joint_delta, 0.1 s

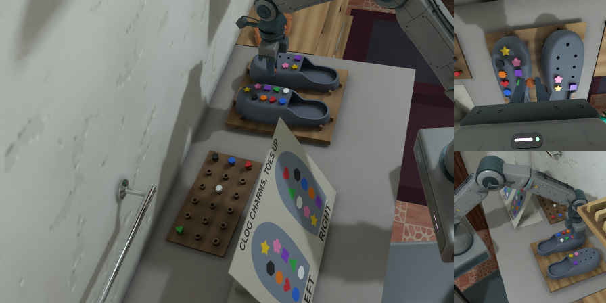R joints 43 44 10 81 -8 56 -14, 538 -359 144, 0 0 -100, -30 -95 0, 20. Torso joints 592. Base. Camera 564 863 1272, 7 -63 -77, -100 -1 -8

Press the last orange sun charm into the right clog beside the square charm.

R544516495469497512446497 B500500500
